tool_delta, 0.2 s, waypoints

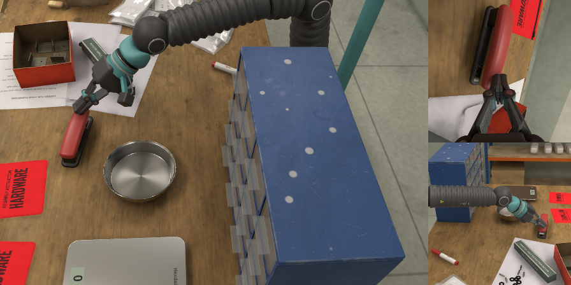R -252 709 645, -69 66 -30, -61 -75 -26, 0. Camera 770, 6 78 62, 100 -7 0

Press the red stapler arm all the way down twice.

R499484515503500499501
